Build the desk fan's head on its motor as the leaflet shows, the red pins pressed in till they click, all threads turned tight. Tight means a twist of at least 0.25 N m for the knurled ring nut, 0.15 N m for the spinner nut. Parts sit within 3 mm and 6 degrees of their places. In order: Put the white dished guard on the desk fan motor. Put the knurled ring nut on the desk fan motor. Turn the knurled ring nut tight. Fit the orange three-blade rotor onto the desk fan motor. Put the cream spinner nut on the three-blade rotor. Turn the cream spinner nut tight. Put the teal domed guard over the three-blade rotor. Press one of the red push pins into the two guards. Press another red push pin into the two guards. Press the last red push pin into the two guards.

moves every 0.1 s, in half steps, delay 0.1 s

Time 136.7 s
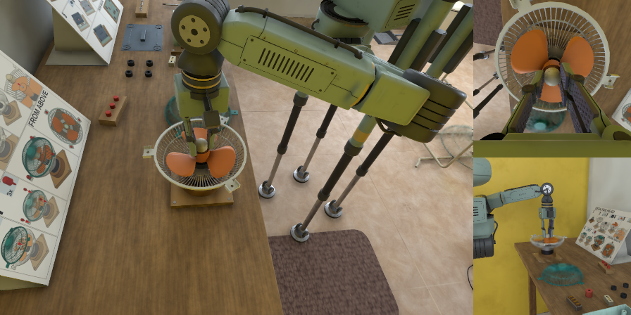C550 R493607347500600500401500489025e580567339

R498502498500602500500e498500500
R498502498500602500500e500498500
R498502498500602500500e498504498
R498502498500602500500e500496502
R498500498500602500500e498502500
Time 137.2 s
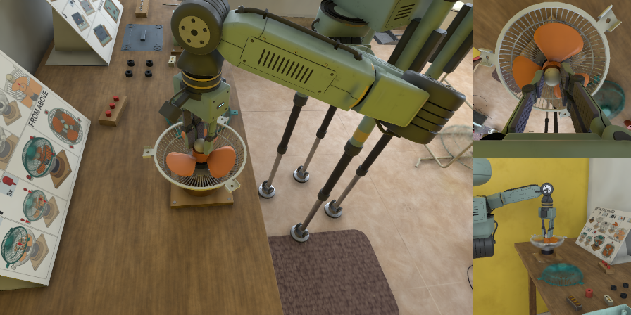C550 R493607347500600500434500575025e580567338

R498500498500602500500
R498500500500594500500e489528491
R498500500500558500500
hold
hold
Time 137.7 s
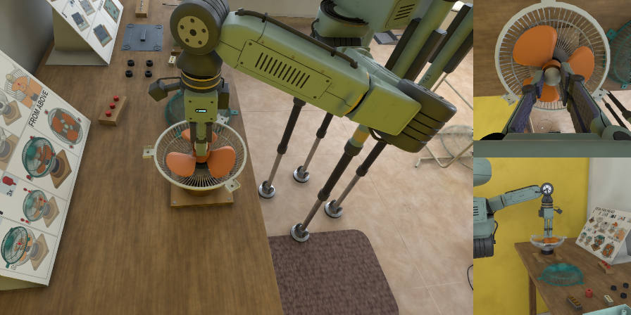C550 R493607347500600500493500600025e579571337

hold
R498500500500456500510e506486504
R498500500500412500500
R498500500500396500500e511466511
R500500500500396500500
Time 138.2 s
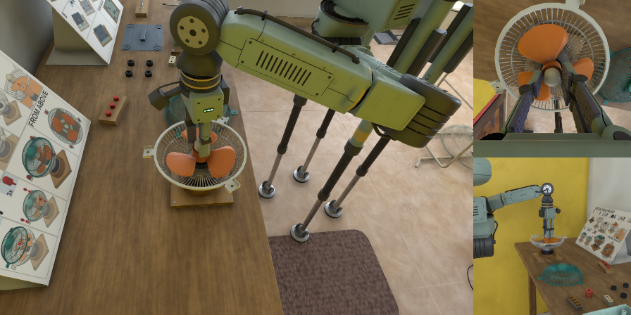C550 R492607347500600501444500583035e580567338

R502500500500394500500e511462513
R500500500500394500500
R500500500500394500500e509458518
R500500500498396500500e504484508
R500500500500394500500
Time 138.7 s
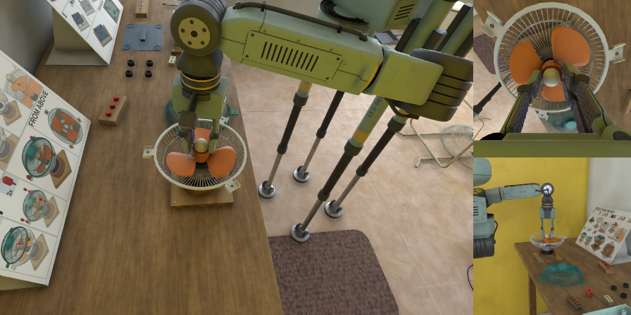C550 R493607347500600500400500498035e582558342

R500500500500396500500e500504498
R500500498500396500500
R500500500500396500500e500506498
R500500500500394500500
R500500500500396500500e498508496
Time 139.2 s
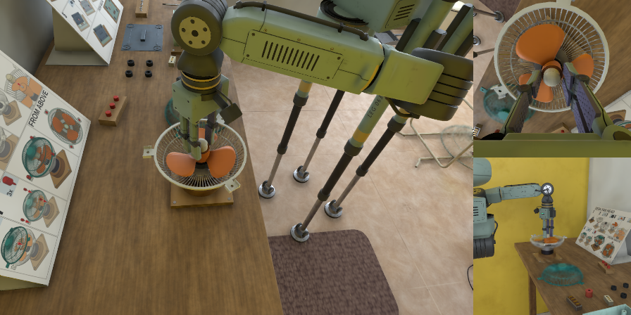C550 R493607347500600500439500420035e582558342

R500500500500396500500
R500500500500396500500e498504498
R500500500500396500500
R500500500500396500500e500496502
R500500500500396500500e500500500
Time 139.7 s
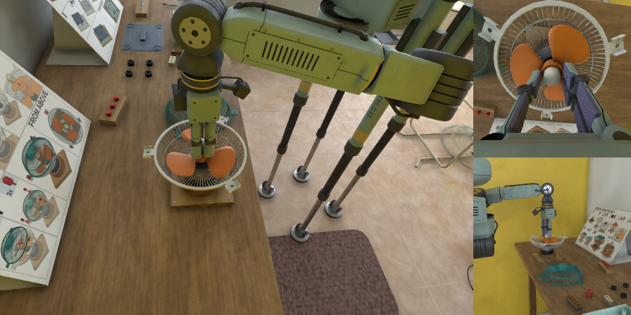C550 R493607347500600500534500406035e582558342

R500500500500396500500e498504498
R500500500500396500500e500498500
R500500500500396500500e500500500
R500500500500394500500e500500500
R500500500500396500500e500504498
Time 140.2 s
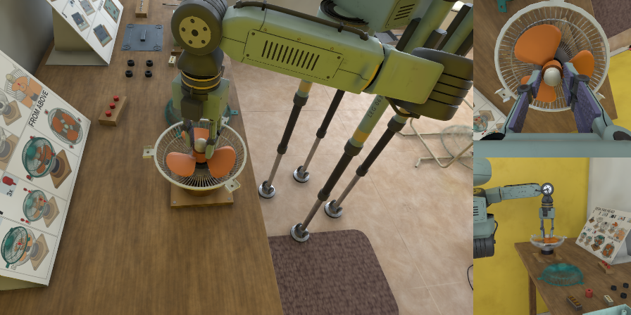C550 R493607347500600500599500487035e582558342

R500500500500396500500e500500500
R500500500500410500486e500502500
R500500500500484500500
R500500500500564500500
R500502500500602500500
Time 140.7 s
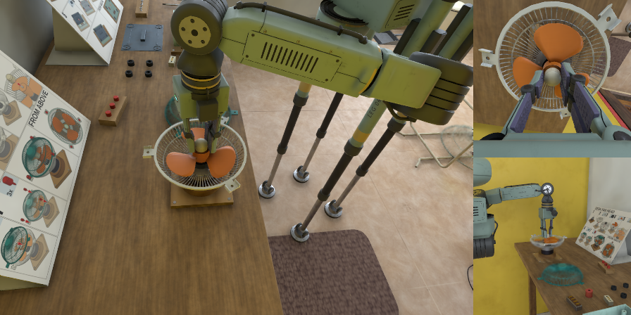C550 R493607347500600500598500519026e581562340

R500500500500608500500e489536487
R500500500500610500500e496514494
R500500500500608500493e500500500
R500500500500610500504e498506498
R500500498500610500500e500500500
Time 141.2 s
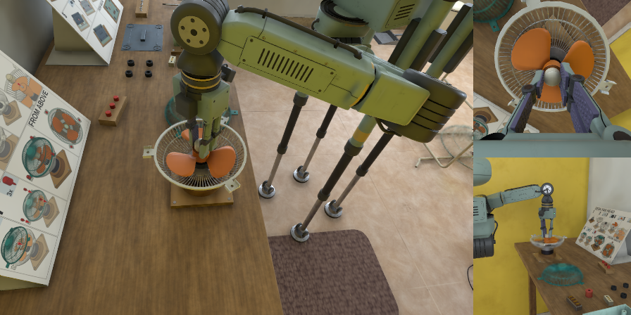C550 R493607347500600500567500426025e580567338

R500500498500610500500e498506498
R500500498500608500500e500496502
R500500498500610500500e500500500
R500500498500608500500e500498500
R498500498500610500500e500498500
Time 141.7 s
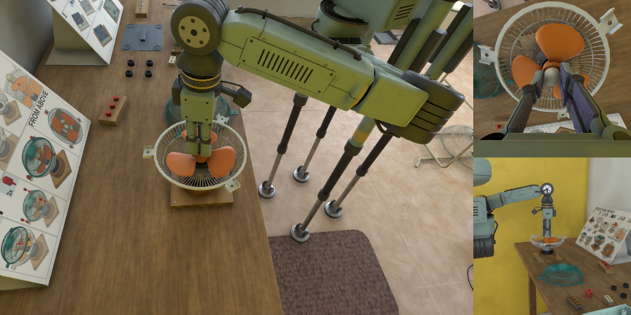C550 R493607347500600500469500405025e580567338

R498500498500608500500e502494502
R498500498500608500500e500496502
R498500498500608500500e498506498
R498500498500608500500e500498500
R498500498500610500500e498504498
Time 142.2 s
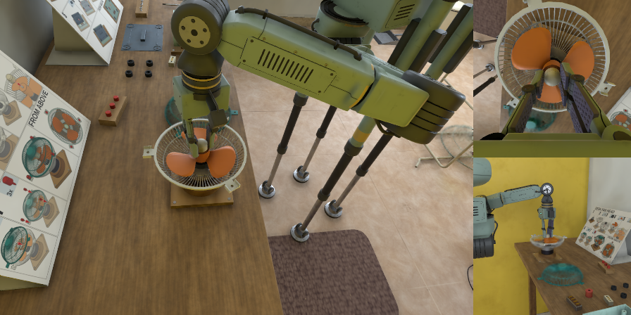C550 R493607347500600500405500468025e580567338

R498500498500608500500e500496502
R498500498500606500500e500496502
R498500498500574500500
R498500498500544500500
R498500500500518500500
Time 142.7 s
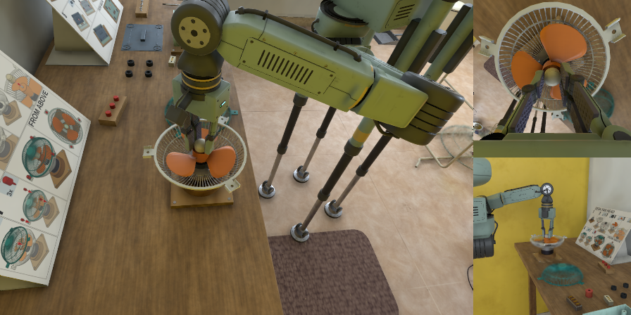C550 R493607347500600500414500550025e580568338

hold
hold
R498500500500524500500e504480506
R498500498500544500500e506476508
R498500500500532500500
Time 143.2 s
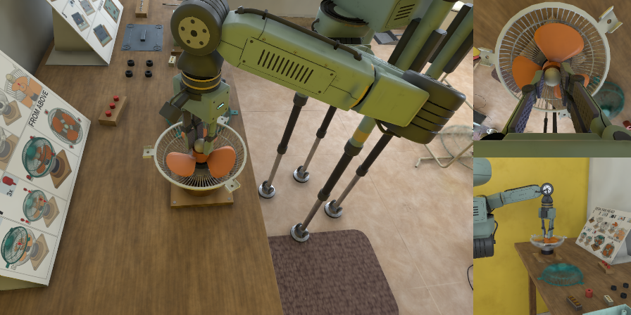C550 R493607347500600500423500564025e580567338

hold
hold
R500500500
hold
R500500500500502500510
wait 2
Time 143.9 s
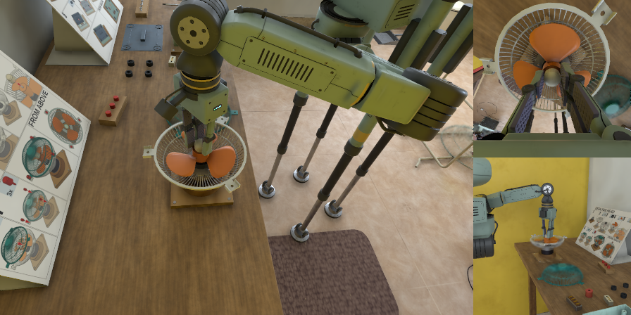C550 R493607347500600500429500571025e580566339

hold
hold
hold
R500490500
R500470502
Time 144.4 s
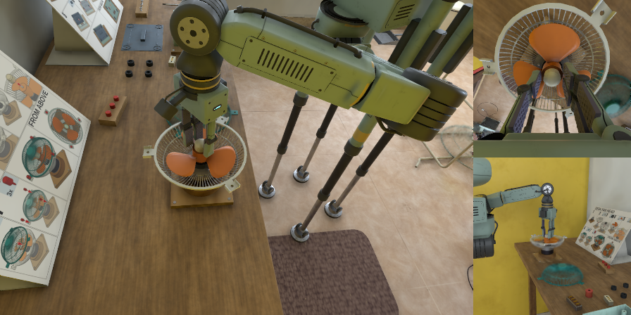C550 R493607347500600500430500571035e580566339

R499460514500504500503
R496466532500510500500e490478507
R493482554500516500508e486482505
R492498577500522500500e480490503
R491510591500526500509e474500499
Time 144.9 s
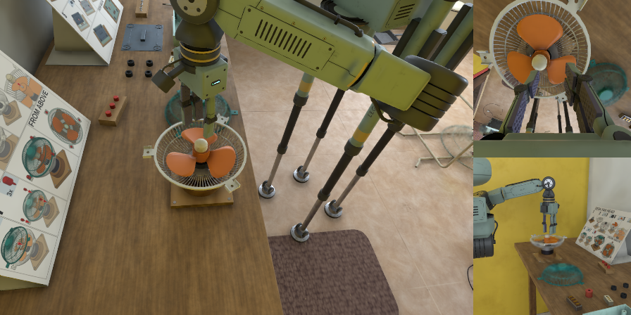C550 R492599356500600500436500577044e578562340

R491516595500528500500e468504498
R489520597500532500511e460504498
R489526597502534500500e454504500
R491530595502534500508e446506503
R491530595502532500500e440506505
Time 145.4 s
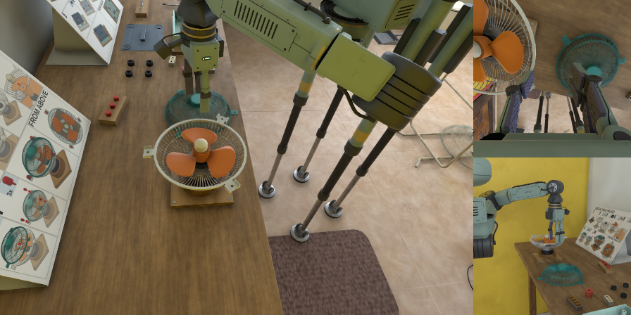C550 R489606385500600500465500594061e565562340

R489532591502530500500e440504507
R490536587502528500500e438506509
R494536574500522500500e444508509
R495532554500516502500e458510508
R496524532502510500500e476508503
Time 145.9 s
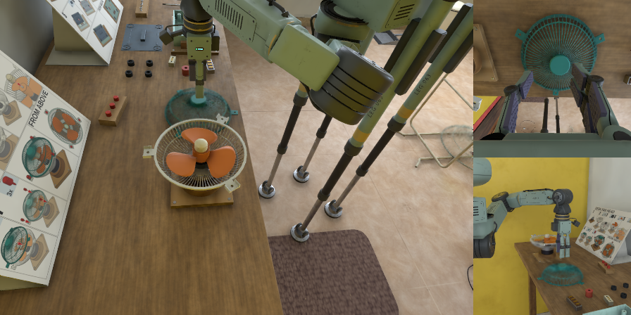C550 R486614405500600499486501599062e551563342

R499510512502504500500e490506501
Re500504498
hold
hold
R500522498
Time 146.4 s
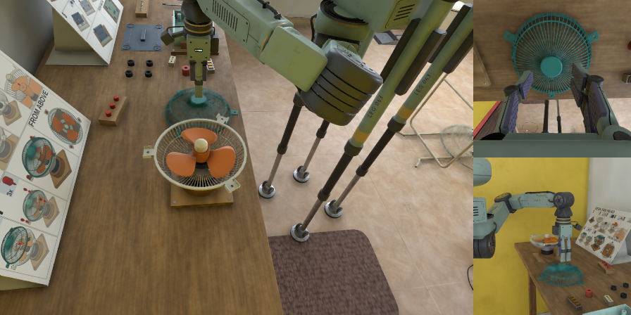C550 R486617408500600500489500599062e548564343

R498546496
R498554496e498520494
R500546500e500512496
R502524500e500510498
R500506500e500506498
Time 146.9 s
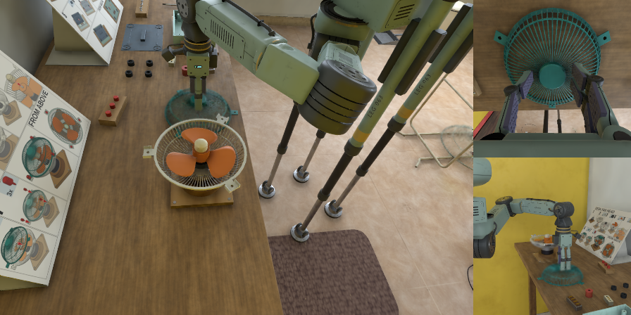C550 R486628408500600500489500599062e547568341

hold
hold
R500500500500500500477
hold
hold
hold
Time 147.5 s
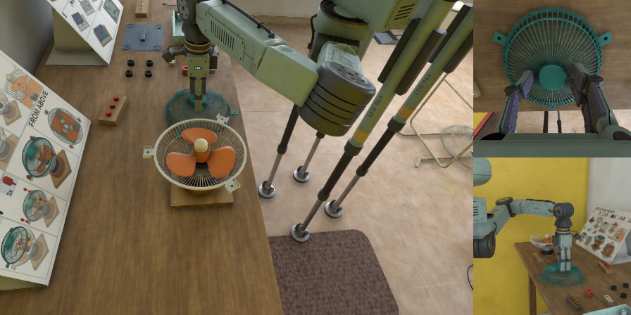C550 R486628408500600500489500599058e547569341

hold
hold
hold
R500500500500500500494
R500496500
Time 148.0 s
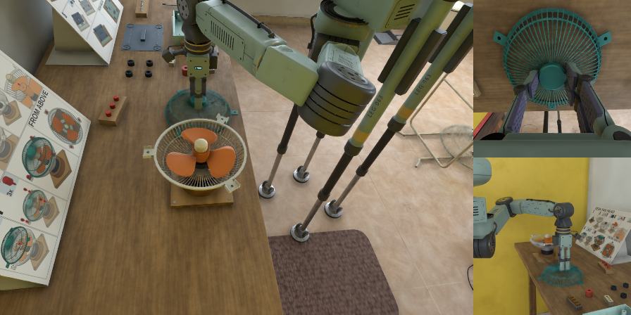C550 R486628408500600500489500599042e547569341

R500474502500498500500
R500448504500492500500
R498418502500482500500e507454514
R500402500500474500500e513440519
R501396488500468500500e523442517
